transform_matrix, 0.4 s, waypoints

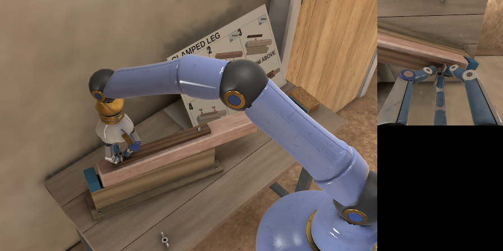R 603 213 200, 1 -1 -100, 58 81 0, 13, tips 0 -16 146, 13 6 145, -11 7 145. Base. Camera -43 581 1153, 47 -45 -76, -70 -71 -1
matrix: -0.814 0.581 0.005 0.603 0.581 0.814 -0.005 0.213 -0.007 -0.001 -1.000 0.200; gripper: 0.013; thumb: 0.000 -0.016 0.146; index: 0.013 0.006 0.145; middle: -0.011 0.007 0.145
base: 0.000 0.000 0.000

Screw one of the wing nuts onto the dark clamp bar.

matrix: -0.111 0.994 -0.002 0.604 0.994 0.111 -0.007 0.212 -0.007 -0.003 -1.000 0.199; gripper: 0.000; thumb: 0.000 -0.011 0.144; index: 0.008 0.004 0.142; middle: -0.009 0.001 0.143
